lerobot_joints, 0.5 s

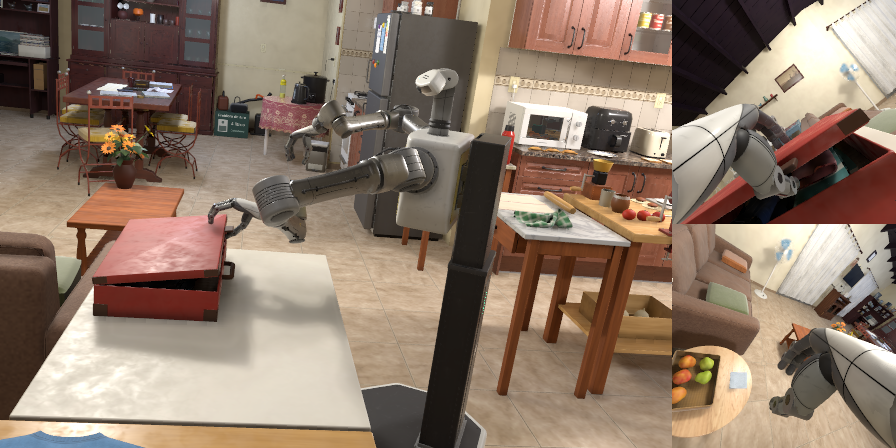R joints 70 79 -66 129 53 -74 79, 630 -286 273, 7 -1 -100, 99 -9 7, 43, tips 14 21 134, 25 80 136, 7 80 136, -11 81 131. L joints 59 61 -97 124 -14 -104 121, 626 286 145, 60 30 -74, -66 -33 -67, 54, tips 13 -16 134, 25 -86 135, 7 -85 135, -12 -86 132. Torso joints 693. Base. Camera -295 1964 762, 30 -91 -29, -93 -34 11
{"right_j1.pos": 70.1, "right_j2.pos": 78.5, "right_j3.pos": -66.0, "right_j4.pos": 129.1, "right_j5.pos": 53.2, "right_j6.pos": -74.1, "right_j7.pos": 78.9, "right_grip.pos": 42, "right_thumb_x.pos": 13.7, "right_thumb_y.pos": 20.9, "right_thumb_z.pos": 134.4, "right_index_x.pos": 25.0, "right_index_y.pos": 80.5, "right_index_z.pos": 135.6, "right_middle_x.pos": 6.7, "right_middle_y.pos": 80.4, "right_middle_z.pos": 135.6, "right_ring_x.pos": -11.1, "right_ring_y.pos": 81.1, "right_ring_z.pos": 131.5, "left_j1.pos": 59.4, "left_j2.pos": 60.8, "left_j3.pos": -97.1, "left_j4.pos": 124.4, "left_j5.pos": -13.6, "left_j6.pos": -103.6, "left_j7.pos": 121.0, "left_grip.pos": 52, "left_thumb_x.pos": 12.9, "left_thumb_y.pos": -16.0, "left_thumb_z.pos": 134.0, "left_index_x.pos": 24.5, "left_index_y.pos": -86.2, "left_index_z.pos": 135.2, "left_middle_x.pos": 6.9, "left_middle_y.pos": -85.4, "left_middle_z.pos": 135.1, "left_ring_x.pos": -11.8, "left_ring_y.pos": -85.9, "left_ring_z.pos": 131.6, "t1.pos": 693.4, "forward.pos": 0.0, "left.pos": 0.0, "turn_left.pos": 0.0}

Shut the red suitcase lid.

{"right_j1.pos": 70.2, "right_j2.pos": 78.6, "right_j3.pos": -66.0, "right_j4.pos": 129.1, "right_j5.pos": 53.2, "right_j6.pos": -74.1, "right_j7.pos": 78.9, "right_grip.pos": 42, "right_thumb_x.pos": 13.3, "right_thumb_y.pos": 20.7, "right_thumb_z.pos": 134.4, "right_index_x.pos": 24.9, "right_index_y.pos": 81.1, "right_index_z.pos": 135.5, "right_middle_x.pos": 6.7, "right_middle_y.pos": 80.3, "right_middle_z.pos": 135.5, "right_ring_x.pos": -11.1, "right_ring_y.pos": 81.7, "right_ring_z.pos": 131.4, "left_j1.pos": 58.6, "left_j2.pos": 59.8, "left_j3.pos": -98.2, "left_j4.pos": 123.5, "left_j5.pos": -14.5, "left_j6.pos": -103.9, "left_j7.pos": 122.1, "left_grip.pos": 51, "left_thumb_x.pos": 12.8, "left_thumb_y.pos": -17.4, "left_thumb_z.pos": 133.9, "left_index_x.pos": 24.5, "left_index_y.pos": -86.4, "left_index_z.pos": 135.2, "left_middle_x.pos": 6.9, "left_middle_y.pos": -85.6, "left_middle_z.pos": 135.1, "left_ring_x.pos": -11.8, "left_ring_y.pos": -86.1, "left_ring_z.pos": 131.6, "t1.pos": 692.9, "forward.pos": 0.0, "left.pos": 0.0, "turn_left.pos": 0.0}
